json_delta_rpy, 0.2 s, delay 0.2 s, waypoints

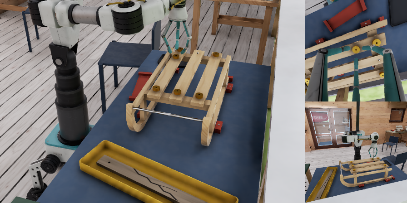R 538 40 215, 0 0 -100, 80 60 0, 45, tips 0 -29 199, 25 15 199, -25 15 199. Base. Camera 795 -1445 907, -20 82 -54, 97 24 1

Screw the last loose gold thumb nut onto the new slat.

{"arm": {"position": {"x": 0.1, "y": -0.6, "z": -12.2}, "rotation": {"roll": 0.0, "pitch": 0.0, "yaw": -0.1}, "grip": 0.21, "thumb": {"thumb_x": 0.0, "thumb_y": 2.5, "thumb_z": -0.5}, "index": {"index_x": -3.0, "index_y": -1.5, "index_z": -0.5}, "middle": {"middle_x": 2.5, "middle_y": -2.0, "middle_z": -0.5}}, "base": {"forward": 0.0, "left": 0.4, "turn_left": 0.0}}
